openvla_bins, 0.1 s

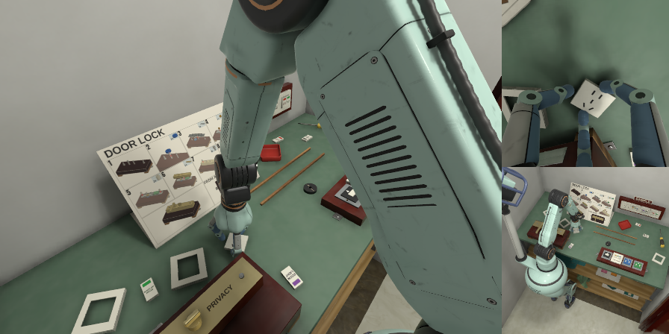R -51 200 622, -7 78 62, 97 20 -13, 48, tips 0 -28 145, 31 14 146, -30 14 146. Base. Camera 547, -6 -80 -60

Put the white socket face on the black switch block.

128 117 121 128 127 127 59 128 128 128 129 129 129 127 128 129 128 128 128
